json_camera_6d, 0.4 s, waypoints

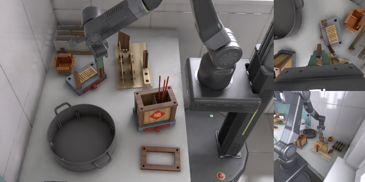R -156 -115 1249, 0 60 80, -48 -70 53, 17. Camera 1893, 1 -61 -79
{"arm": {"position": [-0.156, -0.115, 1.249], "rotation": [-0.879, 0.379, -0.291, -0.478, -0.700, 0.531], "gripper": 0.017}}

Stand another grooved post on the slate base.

{"arm": {"position": [-0.276, -0.133, 1.264], "rotation": [-0.765, 0.511, -0.393, -0.644, -0.612, 0.459], "gripper": 0.000}}
